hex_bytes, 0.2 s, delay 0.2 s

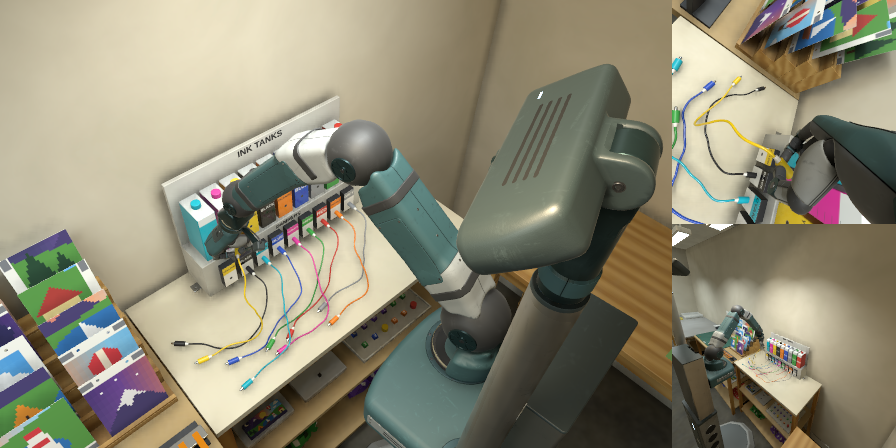R -226 998 823, 28 88 38, -92 36 -15, 2, tips 18 33 107, 19 54 108, 6 45 63. Base. Camera 1197, 0 74 68, 100 -1 0

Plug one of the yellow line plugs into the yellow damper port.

87D84B91884378B6A2FFF800800800800800800800800800800800800
